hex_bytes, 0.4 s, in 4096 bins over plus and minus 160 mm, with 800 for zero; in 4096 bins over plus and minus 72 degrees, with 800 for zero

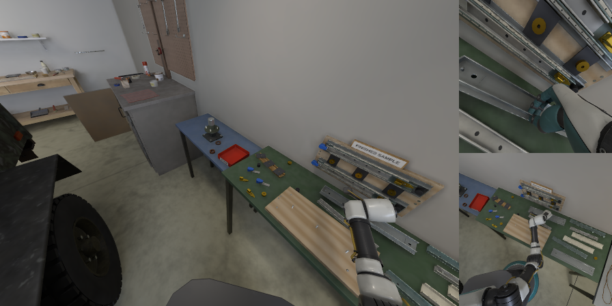R 593 662 349, 7 100 4, 84 -9 54, 0, tips 14 39 124, 24 50 124, 7 53 124, -9 40 61, -21 40 55. Base. Camera 698, 0 64 77, 100 0 0

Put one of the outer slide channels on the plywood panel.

7C77505D880780879DFE780080080080780C8068008008007F480B7E87FB80F7E4800800800
